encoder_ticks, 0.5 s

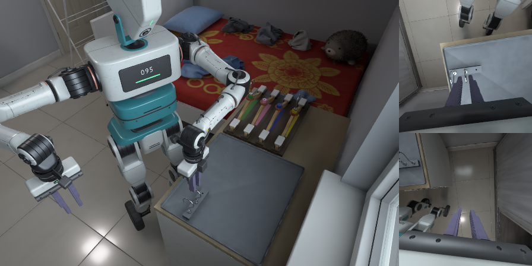R joints 115 77 -106 108 -82 96 -159, 398 -404 1028, 0 0 -100, 17 -99 0, 26. L joints 86 7 -92 77 86 -87 94, 481 -14 916, 0 0 -100, -41 91 0, 20. Torso joints 394. Base. Camera 988 -308 1772, -60 38 -70, 55 84 -2
3362,2925,837,3278,1116,3144,237,26,3021,2132,1003,2926,3029,1064,3121,20,394,0,0,2048

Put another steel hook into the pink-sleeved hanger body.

3362,2925,837,3278,1116,3144,237,26,2973,2125,980,2901,2990,1104,3099,20,394,0,0,2048
